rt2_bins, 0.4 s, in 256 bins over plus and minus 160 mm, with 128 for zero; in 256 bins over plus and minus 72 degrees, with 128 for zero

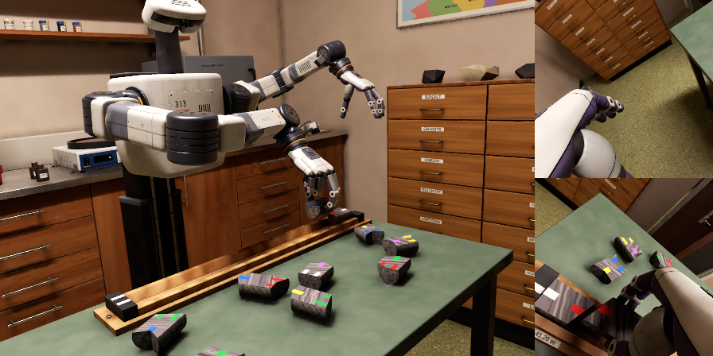R 480 68 86, 0 0 -100, 99 -14 0, 41, tips 16 20 124, 24 76 126, 6 76 126, -10 42 56, -22 41 51. L 400 440 266, 0 0 -100, -100 0 0, 96, tips 15 12 123, 21 -106 124, 4 -106 125, -13 -107 122, -28 -104 102. Base. Camera 1024 -783 366, -62 75 -21, 78 63 -6

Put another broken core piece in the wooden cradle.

0 128 130 109 128 128 128 186 128 128 128 128 128 128 128 128 128 128 128 128 128 128 128 128 128 128 128 128 128 0 128 128 128 128 128 128 128 128 128 128 128 128 128 128 128 128 128 128
